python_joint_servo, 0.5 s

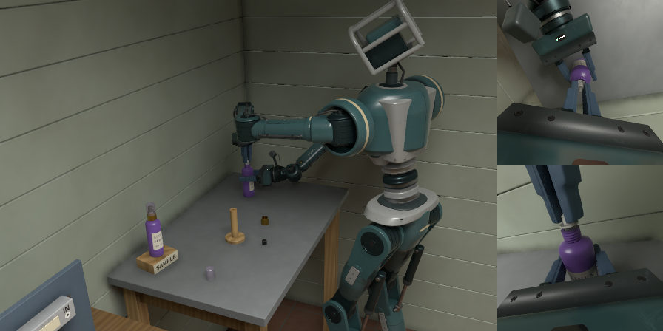R joints 66 -9 -121 56 -36 -45 -47, 582 184 87, 81 57 -12, 58 -82 0, 47. L joints 85 29 -89 71 86 -86 41, 569 173 163, 1 0 -100, 2 100 0, 11. Torso joints 462. Base. Camera -864 1389 900, 70 -60 -38, -66 -75 -5
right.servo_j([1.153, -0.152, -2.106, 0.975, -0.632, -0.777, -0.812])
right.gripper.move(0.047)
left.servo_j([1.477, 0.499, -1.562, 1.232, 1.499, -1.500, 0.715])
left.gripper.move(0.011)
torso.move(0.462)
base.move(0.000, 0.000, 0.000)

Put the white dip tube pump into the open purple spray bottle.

right.gripper.move(0.040)
left.servo_j([1.468, 0.495, -1.564, 1.229, 1.491, -1.491, 0.716])
left.gripper.move(0.022)
